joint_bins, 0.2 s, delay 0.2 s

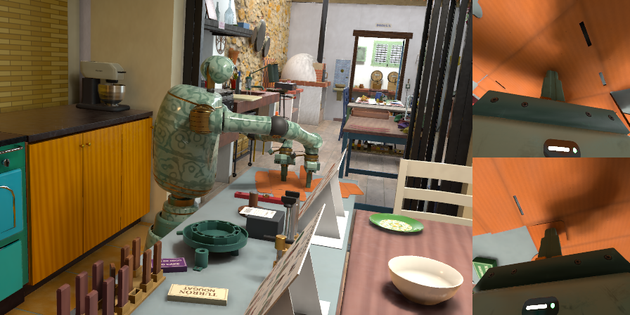R joints 103 -2 -115 53 -99 84 -150, 600 -10 802, 0 -1 -100, 3 100 -1, 0. L joints 72 34 -70 102 104 -101 46, 493 99 796, -1 -25 -97, 74 65 -17, 0. Torso joints 231. Base. Camera 227 -2148 1372, 1 98 -21, 100 0 7

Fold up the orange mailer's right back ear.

140 139 130 156 127 129 143 0 138 133 128 137 139 122 138 0 128 128 128 128
